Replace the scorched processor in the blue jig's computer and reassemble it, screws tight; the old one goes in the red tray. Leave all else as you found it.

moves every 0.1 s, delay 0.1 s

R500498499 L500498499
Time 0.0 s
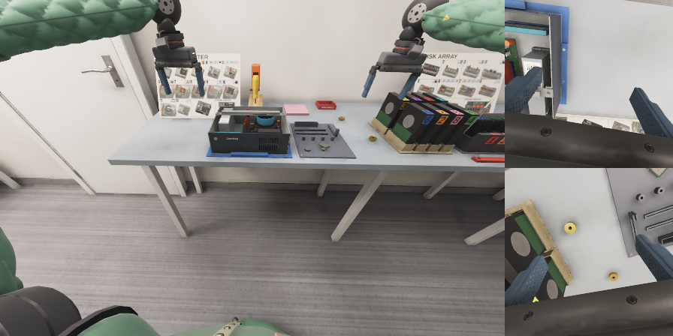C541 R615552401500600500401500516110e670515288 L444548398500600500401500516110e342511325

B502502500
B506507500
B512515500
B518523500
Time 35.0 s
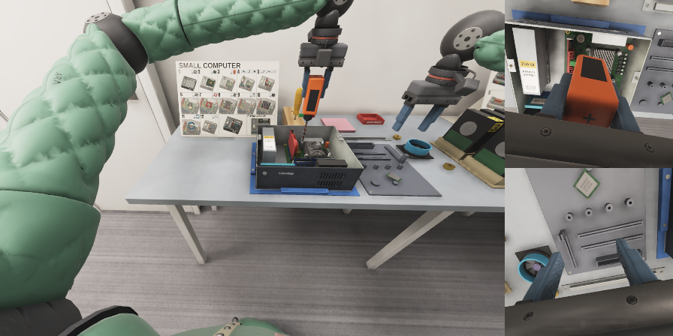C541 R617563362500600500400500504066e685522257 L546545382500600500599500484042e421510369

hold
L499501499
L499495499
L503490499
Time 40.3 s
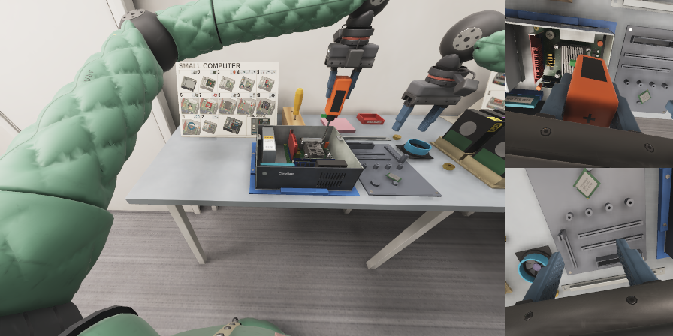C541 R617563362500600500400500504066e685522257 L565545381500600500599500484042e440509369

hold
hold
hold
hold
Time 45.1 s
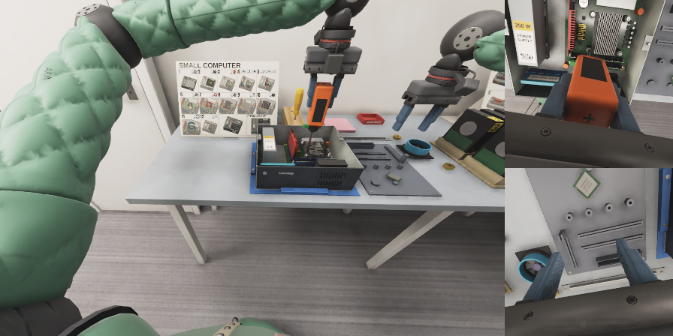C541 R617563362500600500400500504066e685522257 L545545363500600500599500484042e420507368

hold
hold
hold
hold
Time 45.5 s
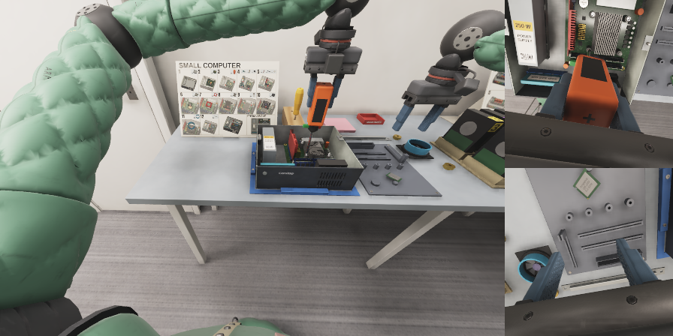C541 R617563362500600500400500504066e685522257 L545545363500600500599500484042e420507368

hold
hold
hold
hold
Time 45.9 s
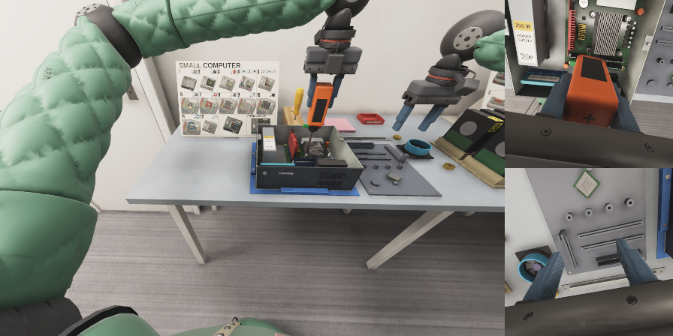C541 R617563362500600500400500504066e685522257 L545545363500600500599500484042e420507368

hold
hold
hold
hold
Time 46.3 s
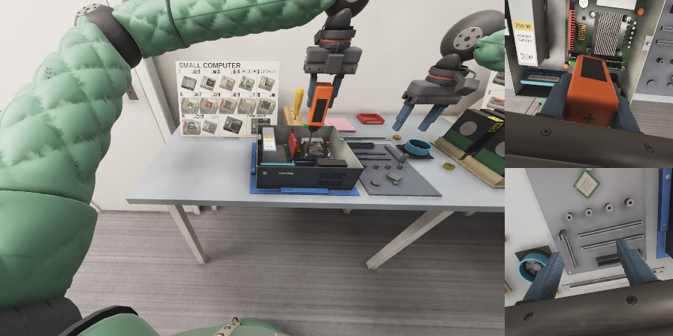C541 R617563362500600500400500504066e685522257 L545545363500600500599500484042e420507368

hold
hold
hold
hold
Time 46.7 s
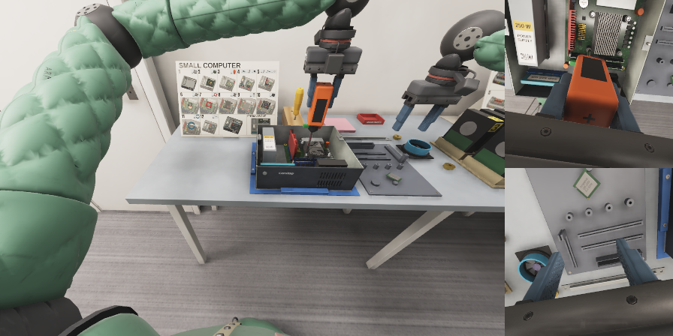C541 R617563362500600500400500504066e685522257 L545545363500600500599500484042e420507368

hold
hold
hold
hold
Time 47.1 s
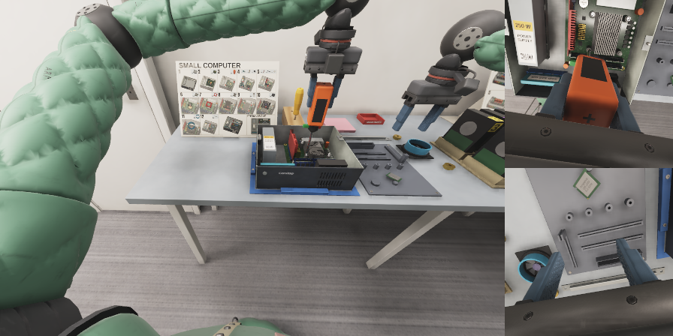C541 R617563362500600500400500504066e685522257 L545545363500600500599500484042e420507368

hold
hold
L499501499
L498492499
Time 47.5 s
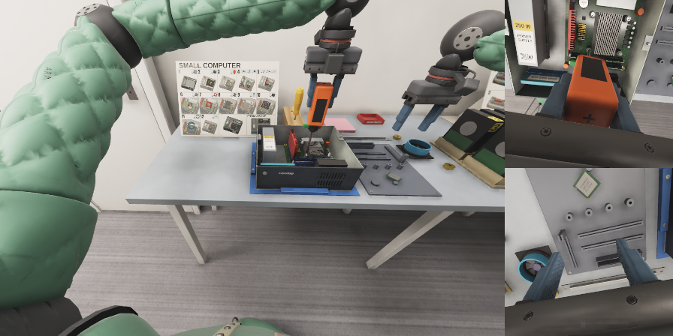C541 R617563362500600500400500504066e685522257 L545545363500600500599500484042e420507367

L494476499
L489460498500499500500e496485494
L481458498501491500500e489481491
R497498498 L476466498501481500500e483482490
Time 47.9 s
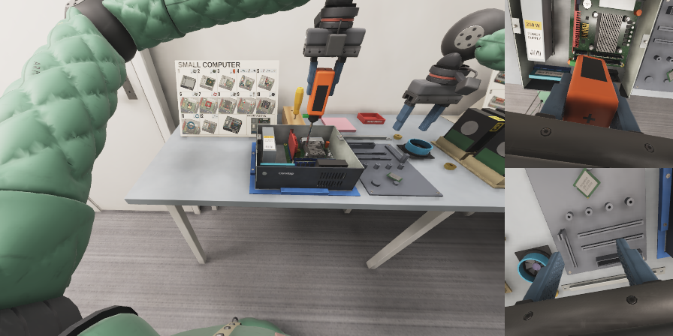C541 R617563361500600500400500504066e685522256 L542535362500600500599500486042e418504365

R492499500 L474476500500470500500e480484489
R484499502 L475483500499463500500e480484488
R470499505 L474486501500460500500e479485487
R457499506 L473486500500460500500e477484485
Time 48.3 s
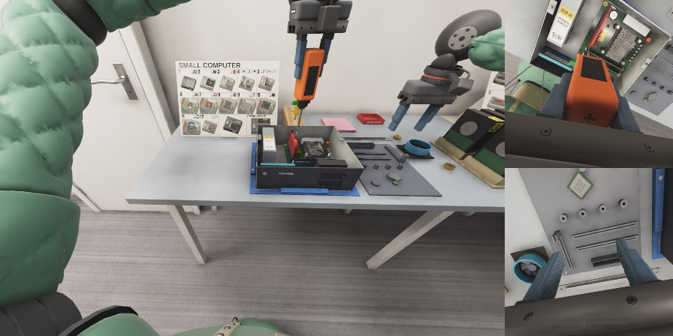C541 R613563362500600500400500504066e684521258 L532526363500600500595500530042e409495360

R447499507 L469487499500460500500e475485484
R443499507 L467487499500459500500e473486483
R441499507 L466488500500459500500e473487482
R442499507e474485542 L466488500500460500500e474488482
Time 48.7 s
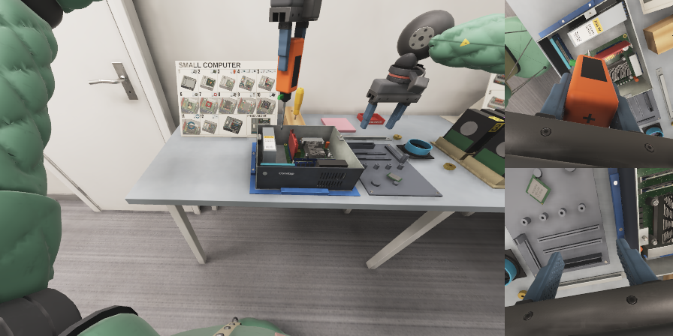C541 R592563366500600500400500504066e678515272 L520521363500600500563499578042e397488352

R442501508e472485543 L466488500500459500500e473489481
R442505508e470488544 L465488499500459500500e473489480
R446515507e471495542 L466488499499459500500e474490479
R453525506e473502539 L466488500499459500500e476491479
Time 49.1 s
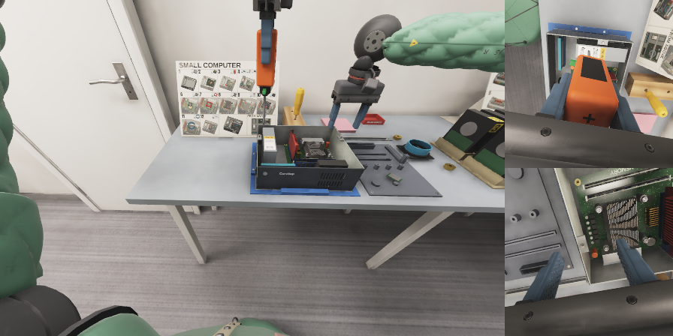C541 R568565370500600500400500504066e667508288 L507518364500600501510499600042e385482343

R466538504e481511532 L466488500500459500500e476492478
R480544502e488517525 L466489500500460500500e476493478
R491540500e495519517 L467488499500460500500e478494478
R497531499e498516511 L467488499500459500500e478494478
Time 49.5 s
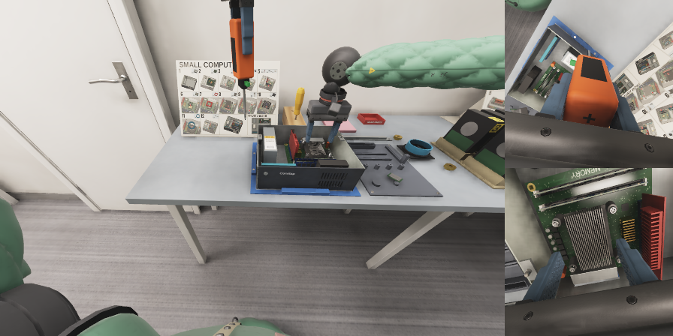C541 R556581371500600499400500504066e660510300 L493514364501600500452500588042e374478332

R500518499 L467488499500460501500e480495479
R500508499501500500476 L466488499500460500500e481496479
R500502499 L468488500500462500500e483497480
R500500499 L472489500500465500500e486497483
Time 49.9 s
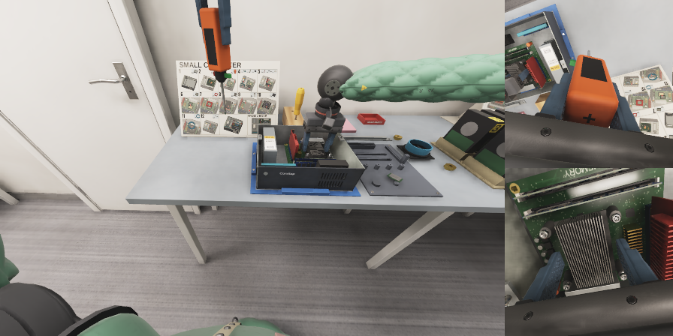C541 R556588372500600500400500504048e660514302 L477509365500600500409500542042e361475319

L480492500500474500500e492498489
L487494499500484500500e495499494
R500499500500500500494 L494497499500493500500
hold
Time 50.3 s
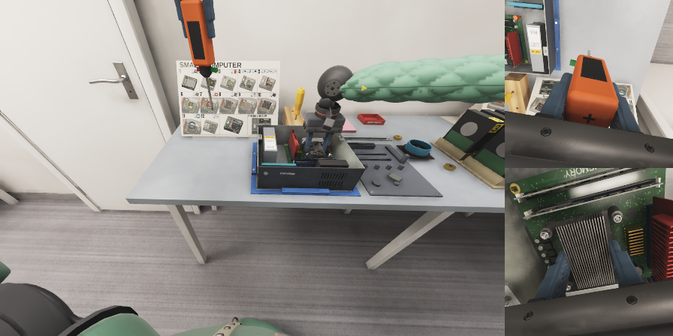C541 R556588372500600500400500504047e660514303 L471507365500600500401500517042e358474315

L501498499
hold
R500497499
R500495499
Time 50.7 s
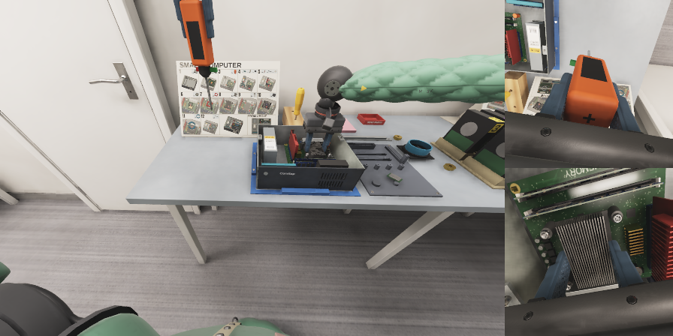C541 R556588372500600500400500504047e660514303 L471507365500600500401500516042e357474314

R500493499
R500492499
hold
hold
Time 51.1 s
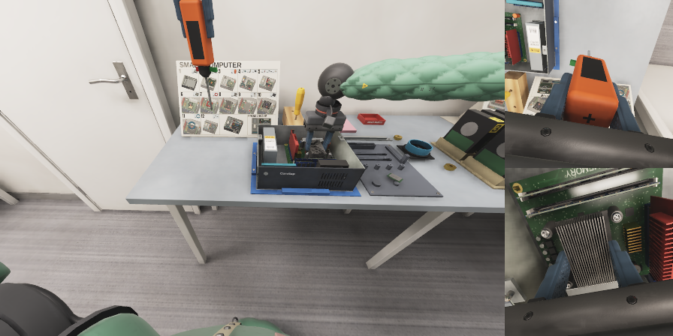C541 R556586372500600500400500504047e660514302 L471507365500600500401500517042e357474314

R500497499
hold
hold
hold
R501498499 L501498498
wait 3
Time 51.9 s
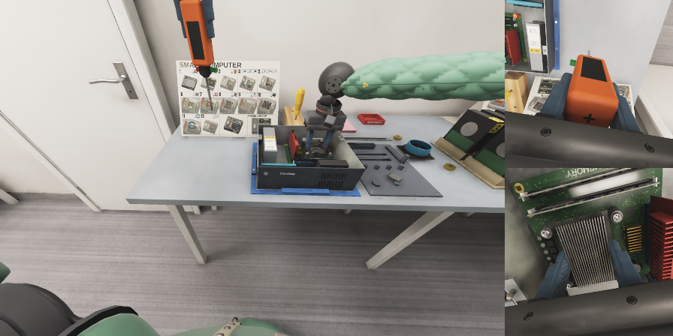C541 R556586372500600500400500504047e660514302 L471507365500600500401500517042e357474314

R501492499
R501483499
R501469499 L501497498
R503457498e498486495
R512452494e504484486
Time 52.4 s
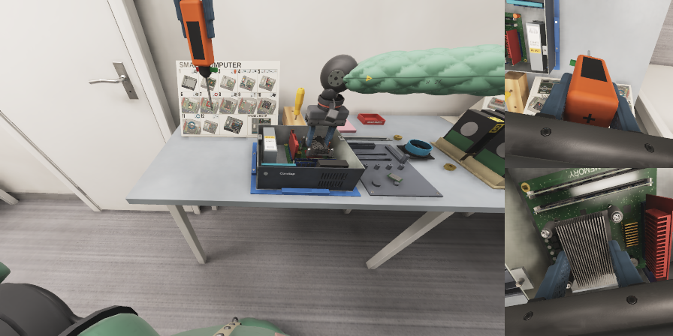C541 R556580372500600500400500504047e660512301 L472507365500600500401500517042e357474314

R523455490e511489479
R537469486e521500471
R547484483e527510466 L501498499
R552498481e529516462
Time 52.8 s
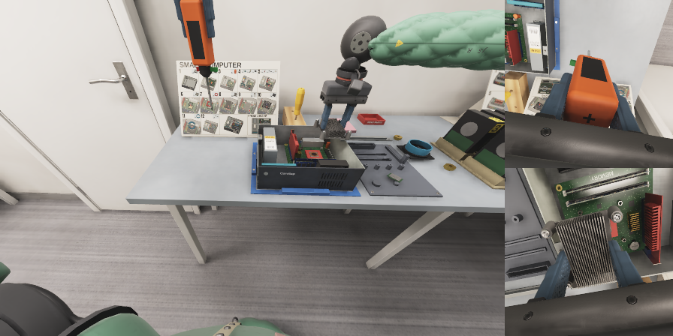C541 R565563368500600500400500504047e666507291 L472507365500600500401500517042e358474314

R553505480e529519460
R551508481e527522462
R551509481e525524462
R552510481e524524459
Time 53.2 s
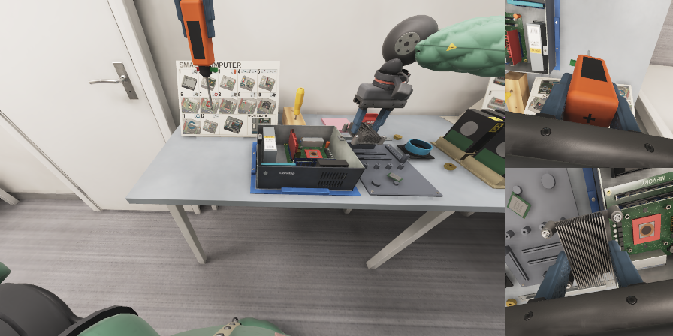C541 R586565361500600500400500504047e677514273 L472507365500600500401500517042e357474314

R552510480e521524459
R552509480e519525459
R551508481e516525461
R552509481e514524460
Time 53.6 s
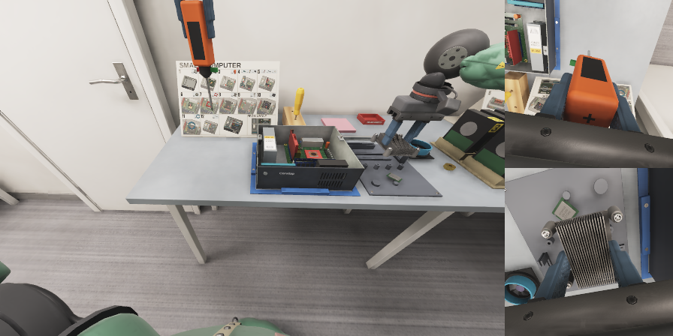C541 R611570352500600500400500504047e688527249 L472507365500600500401500517042e357474315

R551509481e511523462
R551509481e509523463
R550510481e507524465
R550514481e506522463
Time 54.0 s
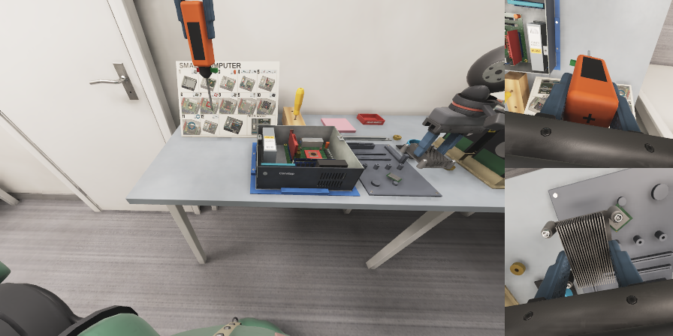C541 R629575345500600500400500504047e692535236 L472507365500600500401500517042e357474315

R546519482
R539526485
R529532489
R515528494
